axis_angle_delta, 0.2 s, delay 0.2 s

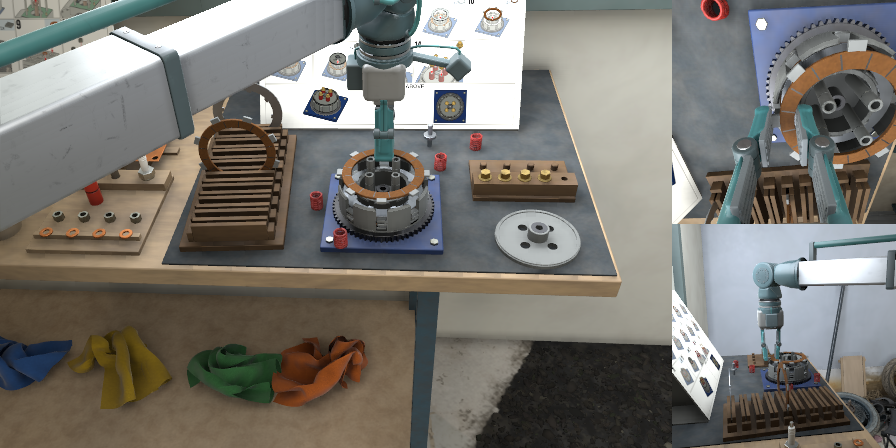R 712 -506 82, -1 0 -100, -100 0 1, 19. Base. Camera -12 -528 581, 74 10 -66, 9 -99 -5

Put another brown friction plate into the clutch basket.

position: 0.1 0.1 -1.4; rotation: -0.38 0.64 0.67 0.6; gripper: 2.9
base: 0.0 0.0 0.0
